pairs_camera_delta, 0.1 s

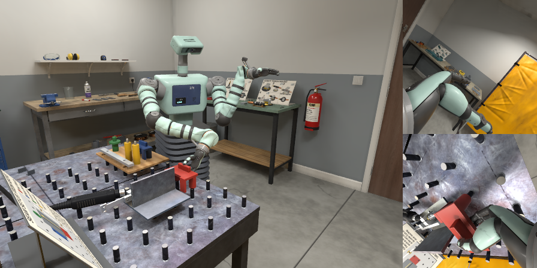R -73 149 1070, -57 22 -79, 1 96 27, 29, tips 12 19 104, 18 60 106, 4 61 106. L 325 -301 1207, -5 36 -93, -100 4 6, 81, tips 13 10 103, 18 -89 104, 3 -89 105. Base. Camera 1313, -1 -96 -28

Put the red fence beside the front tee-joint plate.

R: position x=-1 y=+2 z=-1 rotation rx=-0.1 ry=-0.1 rz=+0.0 grip=-15 thumb thumb_x=+2 thumb_y=+26 thumb_z=-9 index index_x=-1 index_y=-18 index_z=-6 middle middle_x=+0 middle_y=-11 middle_z=-3 | L: position x=+0 y=+0 z=+1 rotation rx=+0.0 ry=+0.0 rz=+0.0 thumb thumb_x=+0 thumb_y=+0 thumb_z=+0 | base forward=+0 left=+0 turn_left=+0.0
